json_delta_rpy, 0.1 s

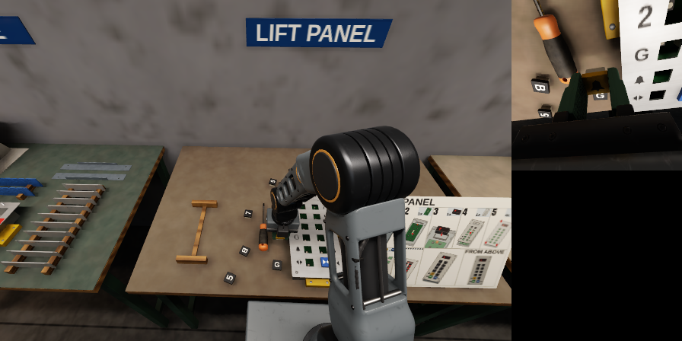R 393 104 82, 0 0 -100, 0 -100 0, 29. Base. Camera 21 170 758, 70 3 -72, 4 -100 0

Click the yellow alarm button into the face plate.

{"arm": {"position": {"x": -8.0, "y": -23.8, "z": -0.5}, "grip": 0.00}}
